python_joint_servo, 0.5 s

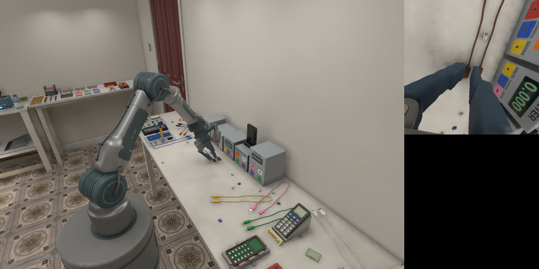R joints -25 40 102 -32 21 149, 627 233 31, 38 -3 -92, 92 -9 38, 15. Torso joints 142. Base. Camera 50 -740 776, 41 78 -47, 87 -49 -5
arm.servo_j([-0.445, 0.701, 1.776, -0.551, 0.368, 2.595])
arm.gripper.move(0.015)
torso.move(0.142)
base.move(0.000, 0.000, 0.000)

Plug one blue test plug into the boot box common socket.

arm.servo_j([-0.436, 0.758, 1.756, -0.607, 0.331, 2.645])
arm.gripper.move(0.014)
